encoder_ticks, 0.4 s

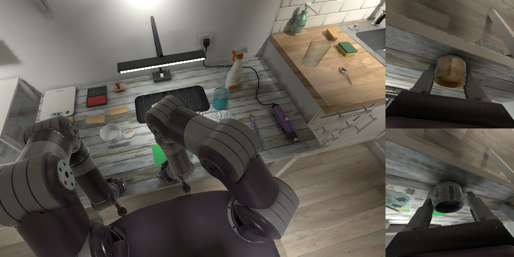R joints -36 47 46 100 1 -44 0, 353 19 30, 41 29 -86, -57 82 0, 76. L joints 10 41 64 100 0 -55 0, 340 241 24, 50 9 -86, -18 98 0, 60. Torso joints 767. Camera 10 -15 869, 53 -13 -84, -24 -97 0
1641,2584,2572,3186,2057,1553,2050,76,2167,2510,2771,3184,2048,1426,2048,60,767

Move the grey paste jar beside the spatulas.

1644,2597,2572,3173,2053,1550,2052,54,2167,2513,2771,3181,2049,1426,2047,54,767
